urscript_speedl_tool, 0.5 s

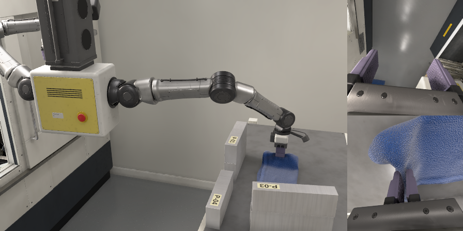R 453 762 1430, 0 100 0, -33 0 -94, 8. L -640 394 1880, 0 100 0, 97 0 -24, 94. Camera 2082, -1 37 93, 100 3 0

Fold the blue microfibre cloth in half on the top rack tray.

speedl(in_tool([0.005, 0.157, -0.077, 0.00, -0.01, -0.05]), a=5) # right
rq_move(244) # right
speedl(in_tool([0.000, 0.000, 0.000, 0.00, 0.00, 0.00]), a=5) # left
rq_move(0) # left
